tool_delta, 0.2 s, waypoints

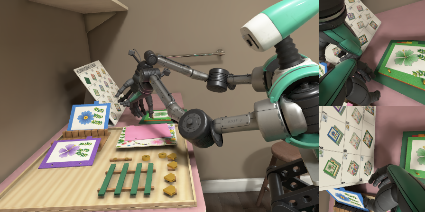R -192 258 1140, -75 50 -44, 7 72 69, 36, tips 15 21 124, 21 72 125, 4 73 125, -12 73 122, -27 74 110. L -77 331 1118, 14 98 15, 67 2 -74, 31, tips 15 -24 125, 21 -70 125, 3 -70 125, -13 -71 121, -28 -72 109. Base. Camera 385, -2 26 97, 100 7 0

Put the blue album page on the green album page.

R501500507501500500501t500501500i500500500l500500500 L500500500t500500500i500500500m500500500r500501500l500500500 B500500500
